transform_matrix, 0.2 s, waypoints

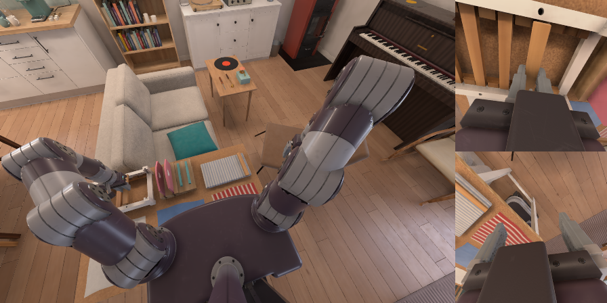R 246 -421 252, 0 1 -100, -48 -88 0, 94. L 406 399 86, -1 0 -100, 0 -100 0, 21. Base. Camera 7 -20 859, 50 -16 -85, -30 -95 0
right matrix: 0.878 -0.478 -0.005 0.246 -0.478 -0.878 0.007 -0.421 -0.008 -0.004 -1.000 0.252; gripper: 0.094
left matrix: 1.000 -0.003 -0.009 0.406 -0.003 -1.000 -0.001 0.399 -0.009 0.001 -1.000 0.086; gripper: 0.021
base: 0.000 0.000 0.000

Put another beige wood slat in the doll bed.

right matrix: 0.878 -0.478 -0.004 0.245 -0.478 -0.878 0.008 -0.422 -0.008 -0.005 -1.000 0.251
left matrix: 1.000 0.000 -0.014 0.406 0.000 -1.000 0.006 0.399 -0.014 -0.006 -1.000 0.076; gripper: 0.000
base: 0.001 -0.001 0.000
